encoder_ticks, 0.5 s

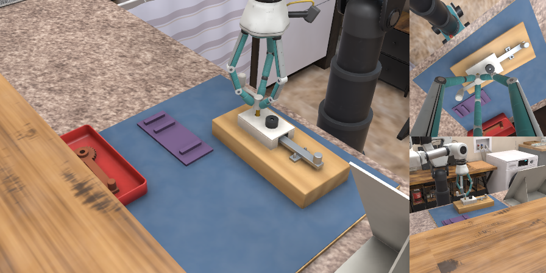R joints 77 23 -89 129 75 -94 78, 395 46 112, 4 2 -100, 89 44 4, 12, tips 0 -12 198, 12 6 199, -10 6 199. Torso joints 488. Camera 927 555 636, -47 -60 -64, -78 63 -1
2925,2315,1034,3514,2905,982,2939,12,0,-12,198,12,6,199,-10,6,199,488

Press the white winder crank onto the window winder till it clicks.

2924,2308,1036,3501,2918,980,2938,0,0,3,193,-10,-7,189,11,-6,190,488
